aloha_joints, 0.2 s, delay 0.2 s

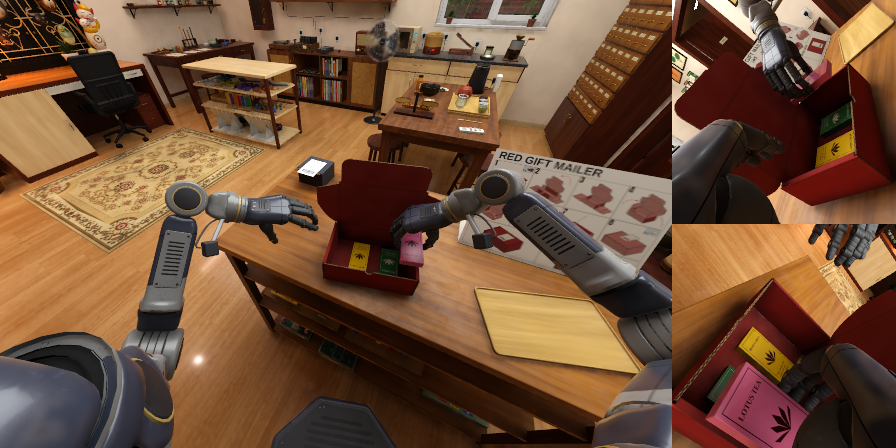R joints 46 77 -76 86 98 -74 -52, 512 -130 937, 13 -2 -99, 7 100 -1, 50, tips 14 12 124, 21 77 125, 5 77 125, -12 77 122, -27 73 109. L joints 54 42 -43 102 84 -88 -54, 477 171 973, 30 -29 -91, -24 90 -37, 96, tips 16 11 123, 21 -102 125, 4 -104 126, -12 -105 122, -28 -103 103. Torso joints 529. Base. Camera 114 11 1392, 69 10 -71, 14 -99 0
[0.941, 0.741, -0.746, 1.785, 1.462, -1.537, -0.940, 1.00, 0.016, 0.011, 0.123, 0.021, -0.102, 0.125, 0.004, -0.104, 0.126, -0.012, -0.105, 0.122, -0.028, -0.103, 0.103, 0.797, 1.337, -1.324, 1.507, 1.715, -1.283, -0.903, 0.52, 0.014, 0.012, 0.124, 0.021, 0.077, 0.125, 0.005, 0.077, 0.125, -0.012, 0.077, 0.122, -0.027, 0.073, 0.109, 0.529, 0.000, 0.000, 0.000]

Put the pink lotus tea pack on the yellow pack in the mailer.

[0.942, 0.737, -0.748, 1.785, 1.460, -1.536, -0.944, 1.00, 0.016, 0.011, 0.124, 0.021, -0.105, 0.125, 0.004, -0.104, 0.126, -0.013, -0.105, 0.122, -0.028, -0.104, 0.103, 0.501, 1.364, -1.362, 1.429, 1.610, -1.151, -0.694, 0.37, 0.014, 0.035, 0.120, 0.021, 0.064, 0.123, 0.004, 0.070, 0.123, -0.012, 0.072, 0.121, -0.027, 0.073, 0.109, 0.531, 0.000, 0.000, 0.000]
